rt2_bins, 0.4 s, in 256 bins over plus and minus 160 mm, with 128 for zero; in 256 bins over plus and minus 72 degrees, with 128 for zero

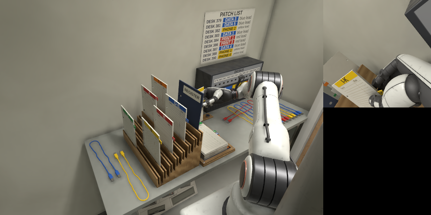R 611 -212 169, -29 94 -17, 96 28 -8, 2, tips 21 53 177, 34 77 178, 9 76 178, -14 57 94, -31 55 84. Base. Camera -100 373 705, 76 -37 -53, -44 -90 -1

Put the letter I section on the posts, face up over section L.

0 119 120 134 123 144 124 255 130 147 121 126 119 125 128 119 123 128 128 122 129 129 122 128 128 128
